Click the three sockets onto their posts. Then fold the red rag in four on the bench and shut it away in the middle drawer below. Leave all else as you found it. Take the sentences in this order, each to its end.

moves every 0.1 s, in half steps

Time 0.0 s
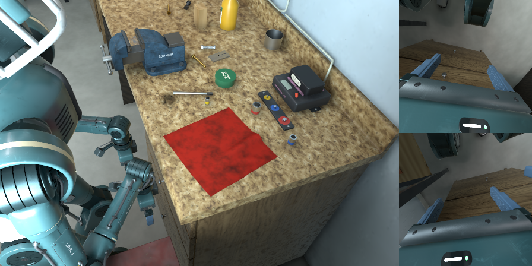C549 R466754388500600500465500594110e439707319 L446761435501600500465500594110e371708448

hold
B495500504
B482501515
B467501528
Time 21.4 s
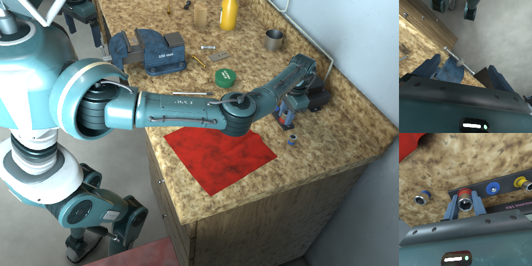C549 R581701442501600501470500595029e529640388 L416660489501600500421501561110e360631532

hold
hold
R500512500
R501498502
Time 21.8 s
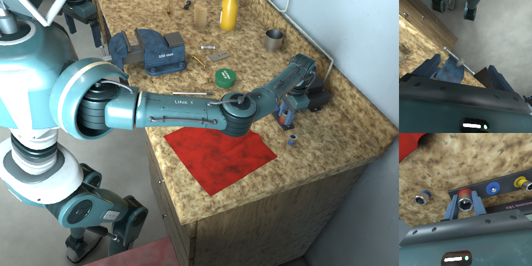C549 R581701442501600500470500595029e529640388 L417660489501600500421501561110e360631532

R499496503
hold
hold
hold
R499496503500500500515
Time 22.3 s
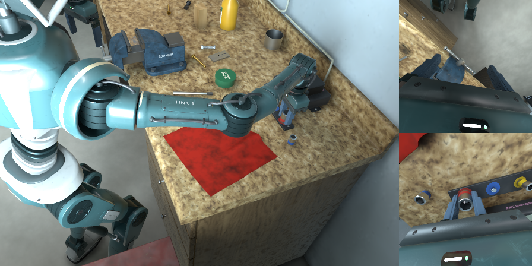C549 R581701442500600500469500595029e529640388 L417660489501600500420501561110e360631532

R499498503
R500500500
R501504497
hold
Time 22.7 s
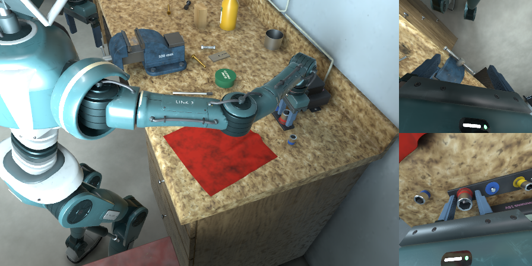C549 R581700442500600500469500595044e529640388 L417660489501600500421501561110e360631532

R500498500
R500486500
R500472500
R500454491
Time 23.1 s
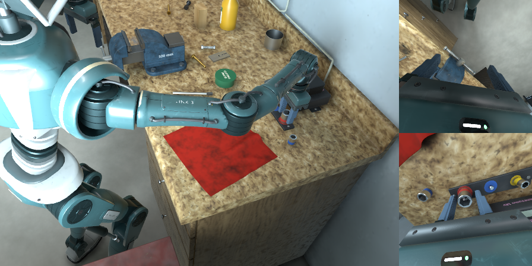C549 R581697442500600500469500595044e529639388 L417660489501600500421501561110e360631532

R501444479500500500491
R503450456
R504466436
R506486417
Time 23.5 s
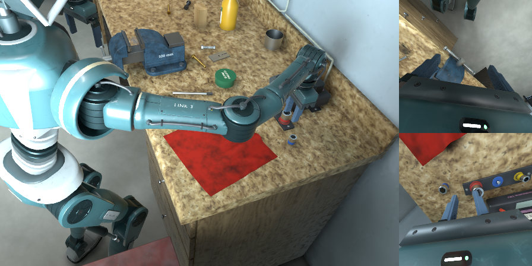C549 R582687432501600500470500595035e529636380 L417660489501600500421501561110e360631532

R505500413
R503506432
R502504459
R502504481
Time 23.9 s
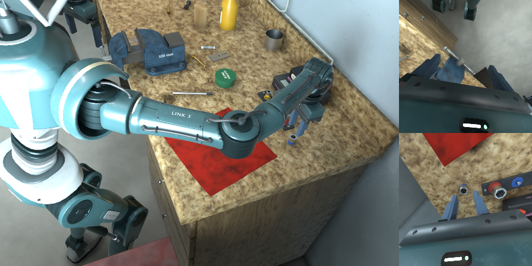C549 R582688419500600500469500595035e527636369 L417660489501600500420501561110e360631532

hold
R500500500
hold
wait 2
R500516500e503496501
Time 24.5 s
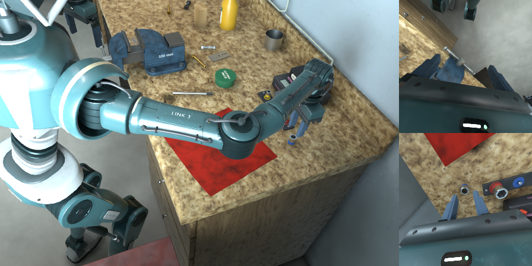C549 R582688419500600500469500595035e527636368 L417660489501600500421501561110e360631532

R500532500
R502550499
R502558499
R502552499
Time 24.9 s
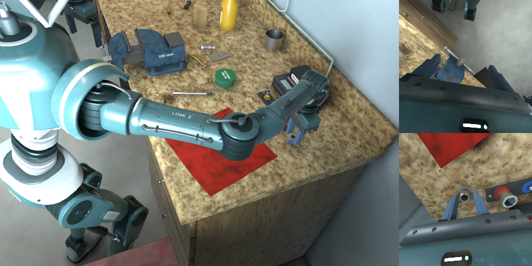C549 R583699419500600500469500595035e527637369 L417660489501600500421501561110e361631532

R500536500
R500518500
R500506500
hold
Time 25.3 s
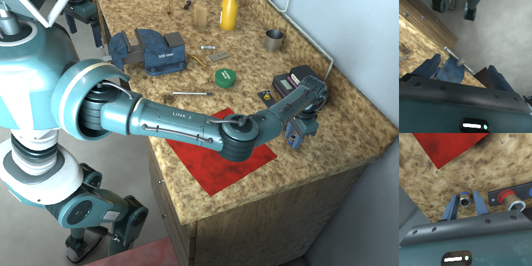C549 R583702419500600500469500595035e527639369 L417660489501600500421501561110e361631532

R498500501500500500465
hold
hold
hold
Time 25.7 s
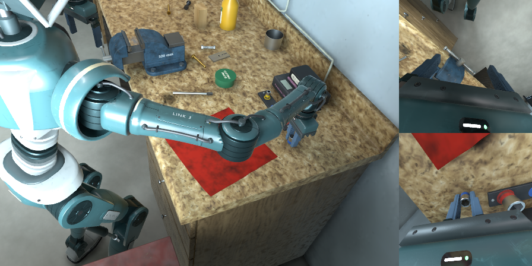C549 R583702419500600500470500595021e527639369 L417660489501600500421501561110e361631532

hold
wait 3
R500488500
R500470500
R501446502
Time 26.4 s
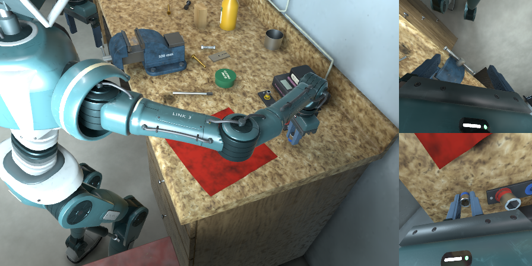C549 R583698419500600500469500595021e527638369 L417660489501600500421501561110e361631532

R499432507500498500500
R495438527500492500500
R490456552500486500500
R487476578498480501500
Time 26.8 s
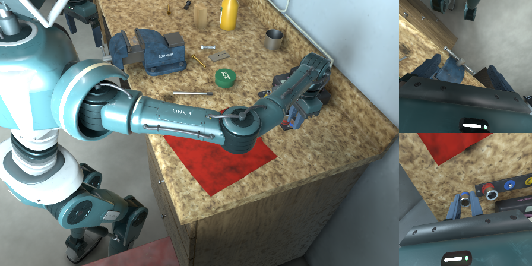C549 R581687426500600500463500593021e528635372 L417660489501600500420501561110e361631532

R484492595498474501500
R480498605500472500500
R479500604502472499500e503492581
R483504593502476499500
